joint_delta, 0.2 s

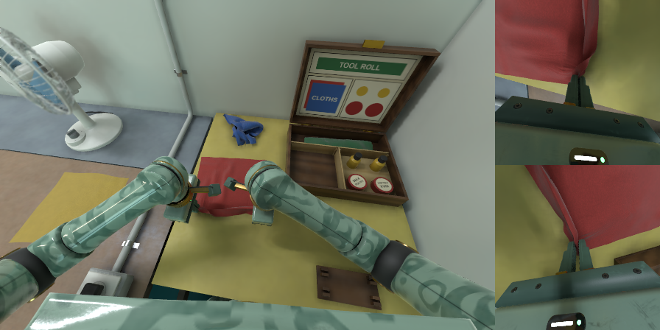R joints 35 11 -59 112 76 -141 35, 377 -26 800, 18 0 -98, 98 -8 18, 8. L joints 26 35 -45 126 78 -128 5, 372 168 800, 16 -4 -99, -98 11 -16, 2. Torso joints 304. Base. Head 3 54. Camera 152 4 1329, 58 3 -81, 5 -100 0

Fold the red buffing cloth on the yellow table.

R495501496505498499505502 L493504499506494504500515 B500500500 E501500
